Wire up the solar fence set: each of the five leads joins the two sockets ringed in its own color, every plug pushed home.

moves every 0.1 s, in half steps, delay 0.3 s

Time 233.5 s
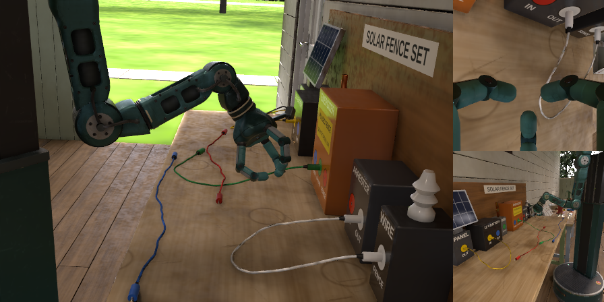C518 R530589484541570441451463421030t500477637i520512637m480511636e439562482

R477510455500538500500
R475510456502538499500
R475510456502536499500
R475510456502536499500
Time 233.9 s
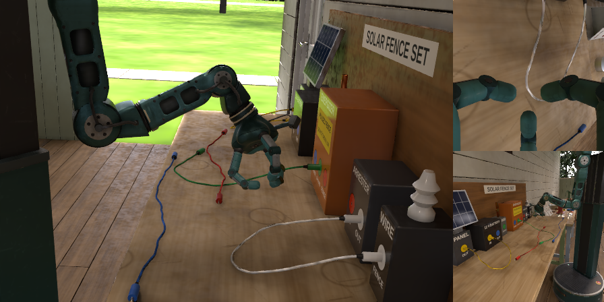C518 R525591474524570433432463437030t500477637i520512637m480511636e439563482

R476508458502538499500
R476508461503538498500
R476510461504536499500
R477510462506536498500
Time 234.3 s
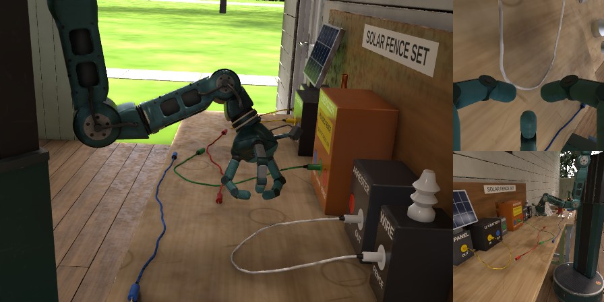C518 R519593464505571430417465458030t500477637i520512637m480511636e439563481

R475510464506536498500
R476510465508536497500
R479508469508532497500
R481508472506528498500
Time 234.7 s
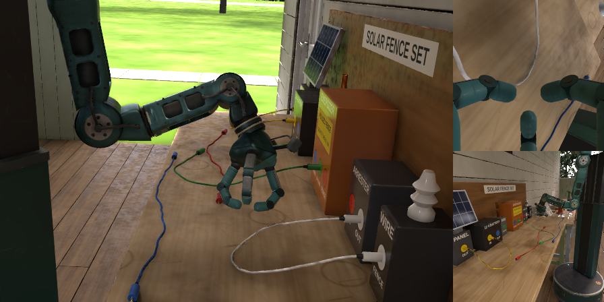C518 R514595456488574434408467480030t500477637i520512637m480511636e441562481

R485506478506522498500
R490504485503518498500
R494502492502510499500
hold
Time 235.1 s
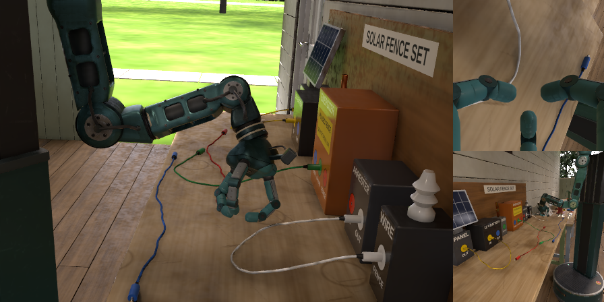C518 R509598449474578443405469501030t500477637i520512637m480511636e443562479

hold
hold
B500500503
B500500512
B500500526
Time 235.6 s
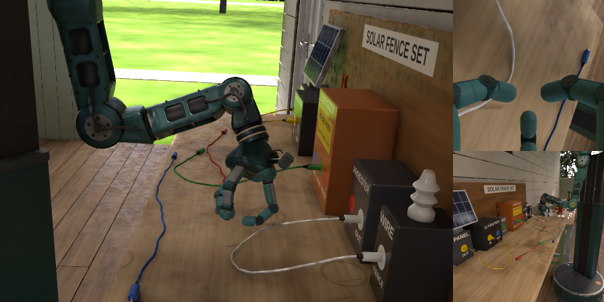C518 R508598448472579445405470505030t500477637i520512637m480511636e443562479

R499500503 B500500541
B500500553
B500500563
B500500569
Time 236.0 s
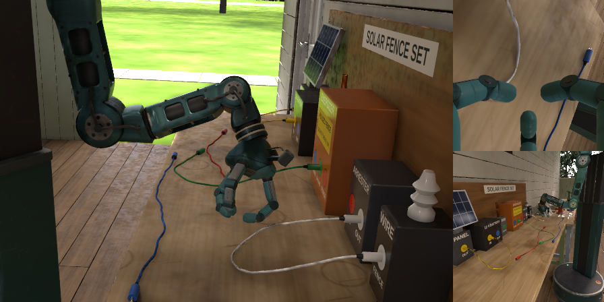C518 R509598453474579444405470501030t500477637i520512637m480511636e442562480

B500500574
B500500577
B500500577
B500500574
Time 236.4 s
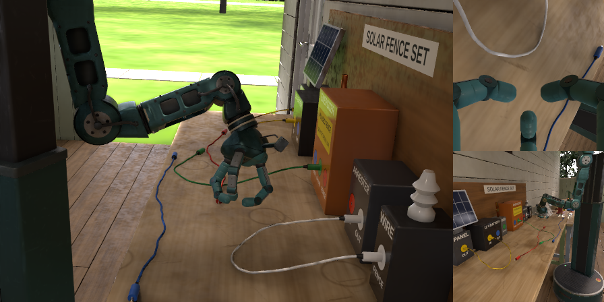C518 R509598470485579440406470483030t500477637i520512637m480511636e439562484

B500500568
B500500560
R500500500 B500500549
B500500536
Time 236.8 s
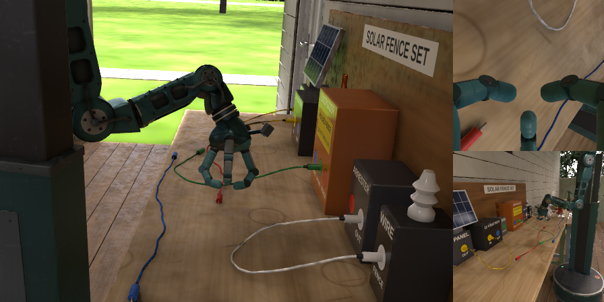C518 R505598489499579438412470463030t500477637i520512637m480511636e434562488

B500500523
B501500510
R502500498 B510500502
B525500499
